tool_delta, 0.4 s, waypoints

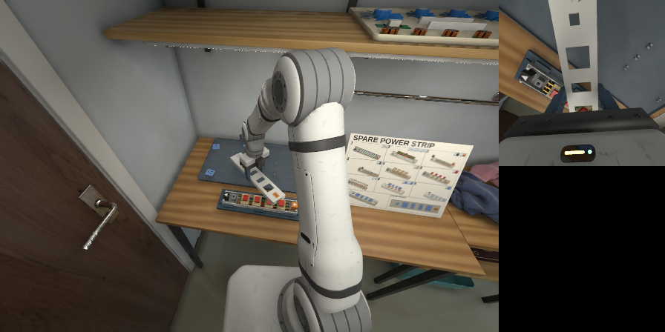R 24 623 516, 4 100 -5, 82 0 57, 57. Base. Camera 726, 0 74 67, 100 0 0

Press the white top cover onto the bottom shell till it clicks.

R489508500499503464490
